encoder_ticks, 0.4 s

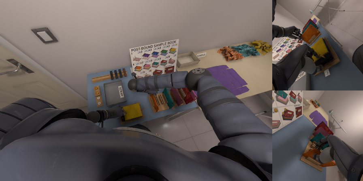R joints 70 -4 -117 82 57 -109 156, 435 -33 105, 1 -21 -98, 48 -86 19, 17, tips 15 31 124, 23 62 125, 6 63 125, -9 40 66, -21 39 59. L joints -28 56 -39 122 4 -14 3, 234 155 43, 25 -10 -96, -47 86 -21, 16, tips 15 -25 124, 16 -69 125, 7 -43 68, -10 -41 61, -21 -40 55. Torso joints 844. Base. Head 13 63. Camera 111 15 735, 44 10 -89, 23 -97 0
2841,2005,720,2979,2695,804,3818,17,15,31,124,23,62,125,6,63,125,-9,40,66,-21,39,59,1726,2684,1602,3436,2095,1887,2083,16,15,-25,124,16,-69,125,7,-43,68,-10,-41,61,-21,-40,55,844,0,0,2048,2201,2765

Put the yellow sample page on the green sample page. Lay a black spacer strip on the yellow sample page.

2841,2005,720,2979,2695,804,3818,17,15,31,124,23,63,125,7,62,125,-10,40,65,-21,39,59,1713,2702,1619,3477,2097,1863,2092,18,15,-23,124,15,-71,125,7,-43,69,-10,-41,62,-21,-40,55,844,0,0,2048,2200,2765
